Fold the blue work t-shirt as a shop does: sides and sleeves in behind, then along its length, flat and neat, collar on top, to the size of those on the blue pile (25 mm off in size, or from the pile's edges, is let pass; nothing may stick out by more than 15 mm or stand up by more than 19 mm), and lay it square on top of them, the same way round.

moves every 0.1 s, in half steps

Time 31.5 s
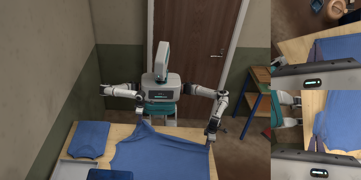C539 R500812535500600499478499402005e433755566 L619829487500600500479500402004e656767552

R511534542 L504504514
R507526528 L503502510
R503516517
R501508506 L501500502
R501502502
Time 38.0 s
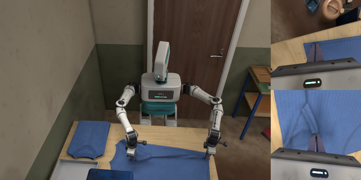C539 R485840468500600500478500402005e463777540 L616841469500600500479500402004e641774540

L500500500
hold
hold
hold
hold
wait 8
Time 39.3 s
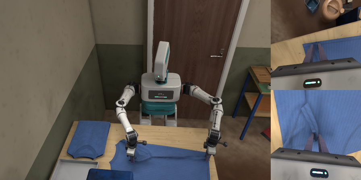C539 R485840468500600500478500402020e463776540 L616841469500600500479500402020e641774540

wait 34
R499500498500500500516 L499500498498500501516
R499500494496500500500 L499500494496500500500
R498500489491500501528 L498500489494500501528
R497500483489500502500 L495500484489500502500e508494505
R496500477489500502530 L495500480487500501520e509492507
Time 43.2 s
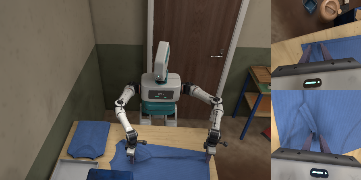C539 R484840466500600495478495403041e461776541 L616841467499600495479495402048e642773541

R494500474487500501500 L495498473487500501500
R493498472487500501500 L493496469487500501500
R493496469488500503500 L493496469488500503500
R493492469489500502505 L494494471489500502505
R495484475493500500500 L496486474491500501500
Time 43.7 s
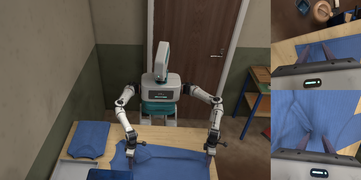C539 R482839458498599484478484404055e461776541 L614840459498599483479483404055e641773541

R496476481496500500510 L493474481496500500509
R499462491 L497460490
R501450502503500501515 L499450503504502500515
R503444517511500498500 L505444516511502498500
R506448526515500498500 L506448526513500499500
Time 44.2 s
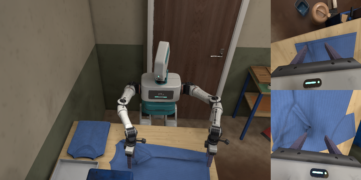C539 R482828457499599485478485403080e468772540 L614828458498599485479485403079e637769539

R504468519 L504468519509498499500
R502488508 L500490507504500500500
R500502500502500499500
hold
hold
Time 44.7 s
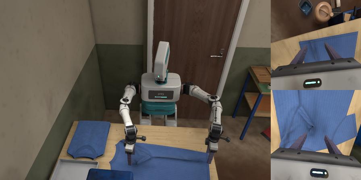C539 R483824460499599490479490403080e472771540 L614824460498599490479490403079e635768539

R498498508501494502500 L500500504500494500503e503494501
R497498515501488502504 L498500508502486499505e502492503
R498498520501484502500 L497498511503482501500
R500498523503480501508 L495498512503482501504
R499496526504478500500 L495500512503478501500
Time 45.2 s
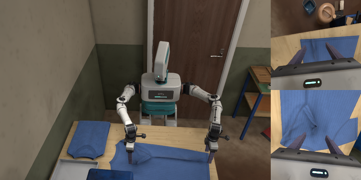C539 R483823464499600491490491401088e464769542 L614824462499600491491491401088e636767540

R498496529503476501504 L494500513503476501504
R498498532503474501500e464488514 L493500516503474501500
R499500533504470500504 L491500517503472501504
R499500533504468500500 L492500518503470501500
R497500534503468501504 L492500518504468502504e506490506
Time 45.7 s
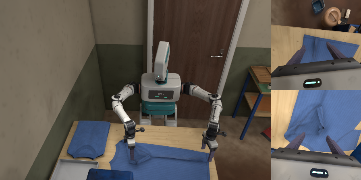C539 R482823472501600494517494402096e455767546 L612824467501600494517493402096e638766541

R496500537503468501500 L492502518504468502500e504488507
R497502539504466502505 L492502518503466501504
R496502537504464502500 L490504518503466501500
R496502537503464501504 L490504518504466502505
R496504537504464500500 L491504519504466502500
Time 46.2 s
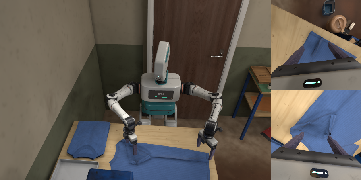C539 R481823483501600496548496413109e445767551 L609825472501600497547497412109e639764542

R495506535505464501504 L491504519503464501503
R497508534504464502500 L490506518501464502500
R497508534503464501503 L491508517501466502504
R494508534503464501500 L491508517503466501500
R493510532503466501503 L489508516503466501503e502492503
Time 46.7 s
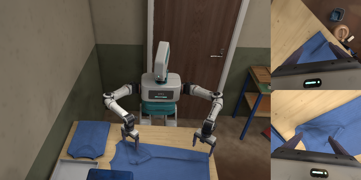C539 R480825492500600499576499434116e439769555 L607827477501600499574498433116e642764544

R495510531503466501500 L490508515501468502500e503490505
R495510531500466500503 L492506514501470502503
R496510528500468500500 L492508514501472502500
R495510524503470501500 L491508512500472500500
R494512522503474501500e487500513 L493510511502474499500
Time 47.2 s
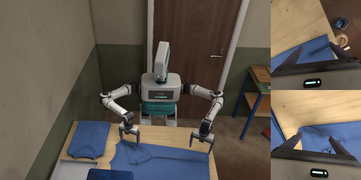C539 R479828500500600500592500461122e433771559 L604829481500600499590499457122e643762545

R494512522500474500504 L493508511503476501504
R497508518500476500500 L493508511501478502500
R497508515500480500500 L493508509500480500500
R496508514500482500500 L494506506500484500500
R498508513502486499500 L496504505500488500500
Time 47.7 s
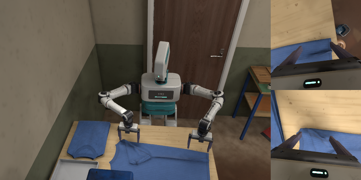C539 R478831505500600499598500482126e429772562 L602831483500600500597500476126e644762546

R500504507502492499500 L499502503500492500500
hold
hold
R506506499501500502500 L498508501
R515512498499502503500 L500516500
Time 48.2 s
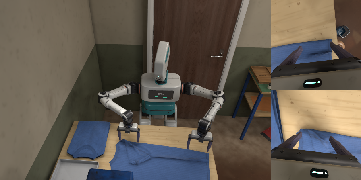C539 R478832506500600500599500486126e429772562 L602832483500600500598500479126e644763546

R520516498 L502522499
R520518498501502502500 L500524500
R518524499 L500524500
R513526499 L502524499
R508526502 L500524500e499502498
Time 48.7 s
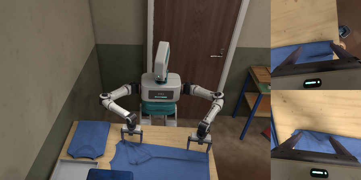C539 R483837505498600501599502484126e432774559 L602838483500600500598500479126e645765545

R506524503 L497522499
R505520504498502501500 L499518498
R504518502 L500516500
R501512502500500500500 L500512500
R501508502 L501508502
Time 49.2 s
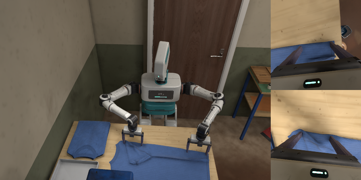C539 R484842506498600500599502483126e432776559 L602843483500600500598500479126e645766544

R501506506 L502506508
R501504513 L502506515
R501504521 L503506521
R502504522501498502500 L503506524
R502504522 L505506525
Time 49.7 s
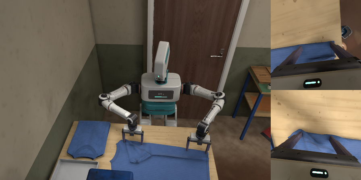C539 R484843509499600499599501484126e430776560 L602843487500600499598500479126e648766546

R502504522 L505506525
R502504522 L504506523502498499500
R500504519 L502506520
R500504512 L503506512
hold
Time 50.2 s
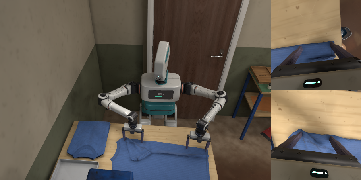C539 R485843514499600499599501484126e428776562 L603843491500600499598500480126e651766549

L502506503
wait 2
R499504510 L503506512
R498504517503496501500 L503506524
R499504522 L504506530502498499500
R501504525e495492508 L503506533e516496516
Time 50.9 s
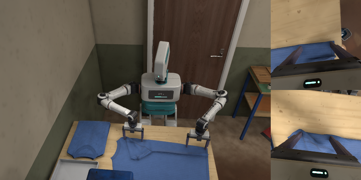C539 R485843516499600500599501485126e427776563 L603843495500600499598500481126e653766551

R500502528502498503500 L503506537503498501500e518494519
R499504531502496503500 L503506540
R499504531501496502500 L504506542502498499500
R499504533501496502500 L504506546502496499500
R500504535 L505506548
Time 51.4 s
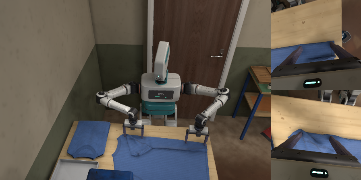C539 R485843524499600499599501487126e424775567 L604843505500600499599500483126e659765557

R500504535503496501500 L505506548503498501500
R498504536503496501500 L503506549503496501500
R498504536502496503500 L504506551
R501502537502496503500 L504506551502498499500e519500524
R501504537 L503506549502498499500e516498523
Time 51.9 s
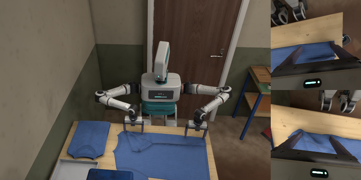C539 R486843533498600499599501490126e421776571 L605843518500600498599500486126e665766563

R500504535503496501500 L503506549503496501500
R500504535 L504506546
R499504533501496502500 L505504544504498500500
R499504531 L504504542
R500504528502496503500 L503506540502498499500
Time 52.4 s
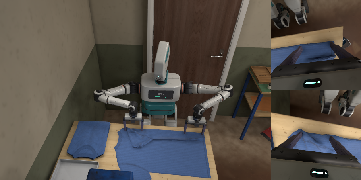C539 R486843541499600499600501492126e419777574 L606843529500600499599500488126e669767569

R499502526504496502500 L502506536
R498504524 L503504533503498501500
R500504519501498502500 L502504527
R500502512 L503506517
hold
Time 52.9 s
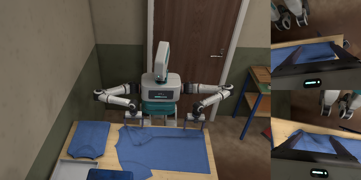C539 R486843546499600499600501494126e418777576 L606843536500600499599500489126e672769573

R499504503
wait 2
R498504508 L501504509
R499504514 L502504515
R500502516 L503506517
R500500516 L502502515
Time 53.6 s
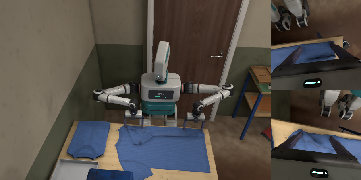C539 R486843548499600499600501494126e417777577 L606843538500600499599500489126e672770574

R501490509502500499500e502490503 L502492511
R501476502502500499490e499484505 L500480504502500499492
R502466492500500500490 L502476496
R503464482500500500490 L504476491500500500490
R504472475 L504478486
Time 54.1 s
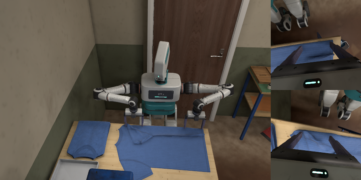C539 R487836548500600500600500494116e418774577 L607838539500600500599500489116e673769575

R505480469500500500474 L505482485500500500484
R505488462 L508490482e497490499
R507494456500502500477 L510494478500500500486
R507498452 L512496472
R506498448500502500482 L513498471500500500485
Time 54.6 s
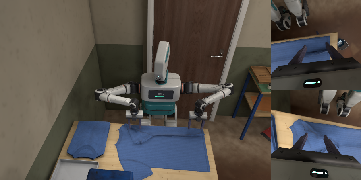C539 R488833537500600501600500493072e422772571 L609835533500600500599500489086e672767574

R508498442500504500500 L517498469
R508498439497504499485 L517498469500500500486
R508498439497502499500e524492474 L517500469
R507498440498502501489e528492472 L517500474499500498490
R509498444498502501500e528496472 L516500479
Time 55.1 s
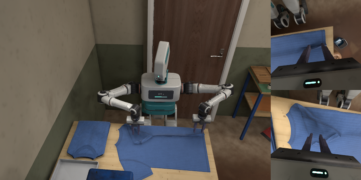C539 R490832521500600500600500490028e429771563 L614835525500600500599500489047e671767573

R509500448500502500493e525496476 L515504482498500501493
R509506453 L512514486
R510512457497502499500 L510524489
R508526470 L507526496
R505536481 L504524502
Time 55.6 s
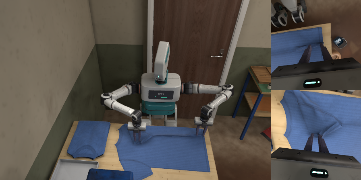C539 R493835509500600500599500489021e435772556 L617839522500600500599500489040e672770573

R504540491 L501522506
R502536499 L500520507
R500522500500500500497 L499512505
hold
L499504503
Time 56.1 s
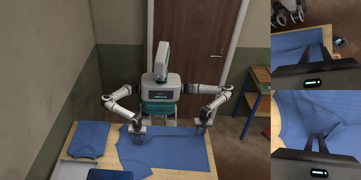C539 R493842507500600500599500489021e436775555 L617842523500600499599500489040e673771574

R500502500500500500496
hold
R500502500500500500503
hold
hold
hold
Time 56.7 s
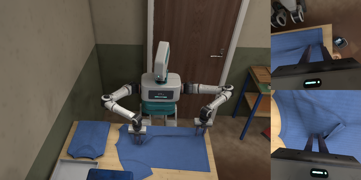C539 R493842507500600500599500489020e435775555 L617842523500600499599500489040e673771574

hold
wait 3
R500480500500510500500 L499486503e497486502
R500462500500520500500 L500468500e497484502
R503464501500526500500 L500462496500506500500e495486499
R506476503500530500503 L498466492502512499503
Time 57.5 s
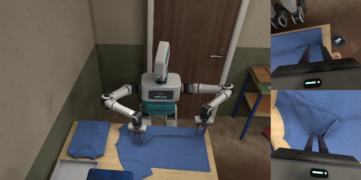C539 R494836508500600500596500473020e436772556 L617836522500600500599500486040e672769574

R509484504500532500500 L497470488500514500500
R511488503500532500504 L495474484500516500500
R512494505500532500500 L496482481500518500500
R511498503500534500505 L493490481500518500500
R514498504500534500500 L493494481500518500500
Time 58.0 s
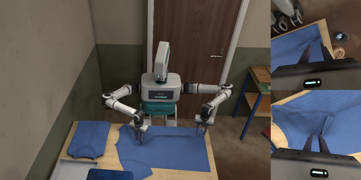C539 R497834509500600500583500444025e437770555 L615831518500600500596500471043e669766571

R514498504500534500500 L493494481500518500500
R514500504500536500500e508488498 L493494481500520500500
R514500504500536500500 L493494481500520500500
R515498505500536500500 L492496479500520500500
R515498505500536500500 L491496480498522501500
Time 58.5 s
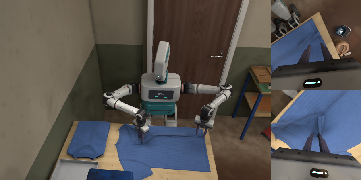C539 R501833510500600500559500420025e440768554 L613829512500600500588500453043e666764566

R516500504500536500500 L490494478498522501500
R516500504500536500500 L490494478500522500500
R516500504500536500500 L490496478500522500500
R516500504500536500503 L490496478500522500500
R515500505499536498500 L489496477500522500500
